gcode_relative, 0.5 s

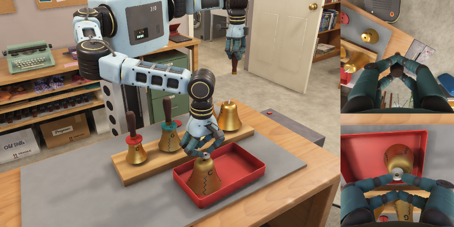R 578 -252 110, -1 -1 -100, -34 -94 1, 13, tips 18 -15 108, 19 15 108, -19 6 108, -19 -6 108. L 408 216 249, 0 0 -100, -9 100 0, 0, tips 19 4 130, 19 -5 131, -19 -4 130, -19 5 130. Base. Camera 946 -747 599, -61 62 -49, 74 67 -6

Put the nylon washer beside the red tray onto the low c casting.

T1 G91 G1 X-14.8 Y105.4 Z29.2 A0.0 B0.0 C0.0 S0.0
T2 G91 G1 X0.1 Y0.4 Z-0.1
